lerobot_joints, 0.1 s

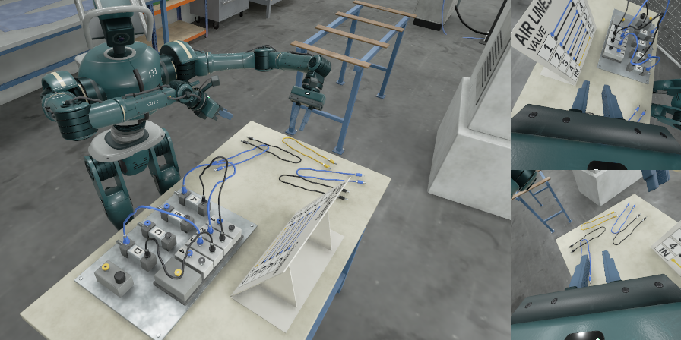R joints 110 11 -93 107 96 -35 17, 352 193 333, 7 78 -62, 100 -10 0, 25. L joints 93 63 -73 73 120 -86 -55, 540 344 326, 24 -62 -75, -93 -37 1, 24. Torso joints 451. Base. Camera 1195 -484 1038, -53 53 -66, 66 75 6
{"right_j1.pos": 110.3, "right_j2.pos": 11.1, "right_j3.pos": -93.4, "right_j4.pos": 106.7, "right_j5.pos": 96.0, "right_j6.pos": -34.6, "right_j7.pos": 17.1, "right_grip.pos": 22, "left_j1.pos": 92.5, "left_j2.pos": 63.4, "left_j3.pos": -73.3, "left_j4.pos": 72.9, "left_j5.pos": 120.5, "left_j6.pos": -85.6, "left_j7.pos": -54.7, "left_grip.pos": 22, "t1.pos": 450.8, "forward.pos": 0.0, "left.pos": 0.0, "turn_left.pos": 0.0}

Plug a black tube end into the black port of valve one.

{"right_j1.pos": 110.2, "right_j2.pos": 11.5, "right_j3.pos": -93.3, "right_j4.pos": 107.0, "right_j5.pos": 96.1, "right_j6.pos": -34.7, "right_j7.pos": 16.9, "right_grip.pos": 26, "left_j1.pos": 93.0, "left_j2.pos": 61.4, "left_j3.pos": -73.9, "left_j4.pos": 69.8, "left_j5.pos": 119.2, "left_j6.pos": -88.3, "left_j7.pos": -57.2, "left_grip.pos": 26, "t1.pos": 450.8, "forward.pos": -0.1, "left.pos": 0.0, "turn_left.pos": 0.0}
